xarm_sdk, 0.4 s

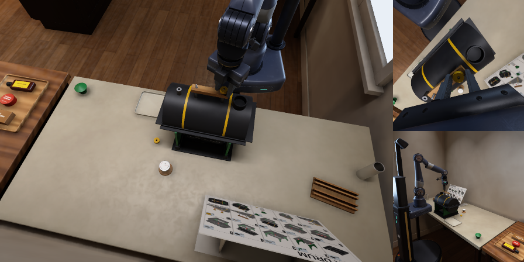R 346 -116 1064, -1 0 -100, 59 81 0, 34. Base. Camera 799 -197 1630, -47 0 -88, -3 100 1
arm.set_servo_cartesian([345.7, -115.8, 1063.6, -179.8, -0.5, 144.2])
arm.set_gripper_position(260)
base.move(0.0, 0.0, 0.0)

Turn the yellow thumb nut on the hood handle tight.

arm.set_servo_cartesian([345.8, -115.6, 1064.4, -179.8, -0.5, 144.2])
arm.set_gripper_position(98)
base.move(0.0, -0.1, 0.0)
